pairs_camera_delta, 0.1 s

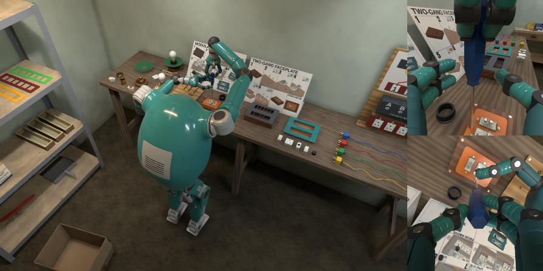R 61 -387 1868, 0 68 74, -100 3 -3, 15, tips 0 -15 145, 12 17 146, -12 17 146. L 49 -345 1912, 99 12 -4, -12 73 -67, 49, tips 0 34 145, 12 -32 146, -12 -32 146. Base. Camera 2171, 0 -68 -73

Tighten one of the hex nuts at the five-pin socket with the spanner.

R: position x=-2 y=+0 z=+0 rotation rx=+0.1 ry=-14.4 rz=-16.3 grip=-15 thumb thumb_x=+0 thumb_y=+12 thumb_z=-5 index index_x=+0 index_y=-10 index_z=-4 middle middle_x=+0 middle_y=-8 middle_z=-3 | L: position x=+0 y=+15 z=+14 rotation rx=+0.6 ry=-2.7 rz=+2.5 grip=+1 thumb thumb_x=+0 thumb_y=+1 thumb_z=+0 index index_x=+0 index_y=+0 index_z=+0 middle middle_x=+0 middle_y=+0 middle_z=+0 | base forward=+0 left=+0 turn_left=+0.0
